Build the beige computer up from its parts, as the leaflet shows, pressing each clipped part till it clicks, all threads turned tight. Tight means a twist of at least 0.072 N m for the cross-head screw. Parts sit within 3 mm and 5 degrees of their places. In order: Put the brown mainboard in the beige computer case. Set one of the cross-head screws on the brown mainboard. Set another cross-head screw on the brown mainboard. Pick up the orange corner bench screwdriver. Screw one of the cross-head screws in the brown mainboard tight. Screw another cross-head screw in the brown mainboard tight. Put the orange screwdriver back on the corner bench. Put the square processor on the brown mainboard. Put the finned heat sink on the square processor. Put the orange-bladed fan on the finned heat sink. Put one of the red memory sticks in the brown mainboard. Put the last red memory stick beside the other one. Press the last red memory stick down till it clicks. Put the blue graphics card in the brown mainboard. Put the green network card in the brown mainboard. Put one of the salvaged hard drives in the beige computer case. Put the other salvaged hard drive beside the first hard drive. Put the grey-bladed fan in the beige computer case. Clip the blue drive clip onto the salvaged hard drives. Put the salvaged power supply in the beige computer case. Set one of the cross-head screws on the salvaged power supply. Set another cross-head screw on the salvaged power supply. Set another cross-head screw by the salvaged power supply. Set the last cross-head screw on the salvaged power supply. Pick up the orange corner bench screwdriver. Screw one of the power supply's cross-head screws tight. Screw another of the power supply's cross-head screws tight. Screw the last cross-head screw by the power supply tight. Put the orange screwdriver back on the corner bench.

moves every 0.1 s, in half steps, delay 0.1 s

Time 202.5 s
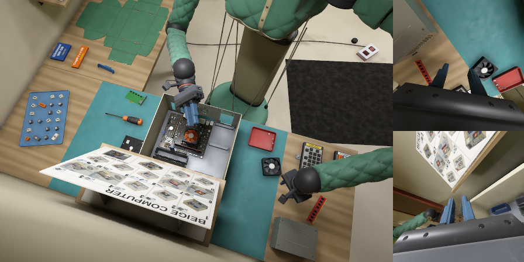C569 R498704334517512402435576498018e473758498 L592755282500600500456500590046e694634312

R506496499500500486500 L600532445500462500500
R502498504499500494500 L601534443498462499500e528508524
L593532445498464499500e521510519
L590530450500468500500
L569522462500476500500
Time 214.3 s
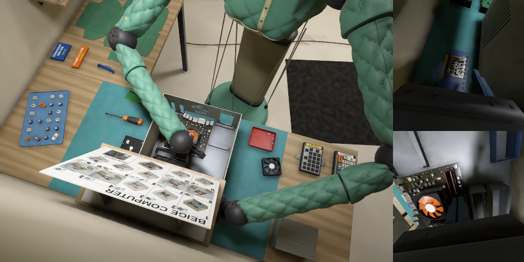C569 R488774332505599515470516406002e424704434 L500766271436574520530500595065e643667296

hold
hold
hold
R499502502
hold
hold
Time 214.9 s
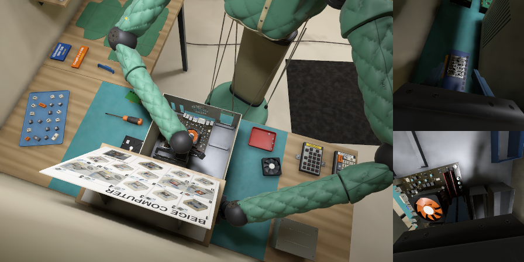C569 R488775332506599515470516406002e424704434 L500766271436574520530500595065e643667296

R501502503499500502510
R501502503499500502506
hold
hold
R500498507
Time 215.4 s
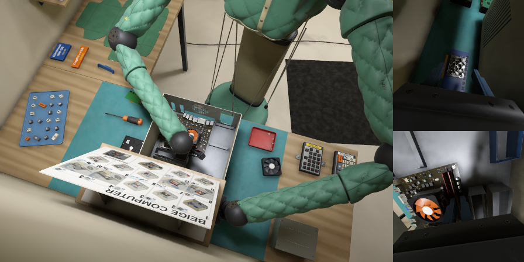C569 R488775331505599515470516406011e424703434 L500766271436574520530499595065e643668296

R499490504
R499486502
R500484500
R499484502494500501500
R499488504488500504500
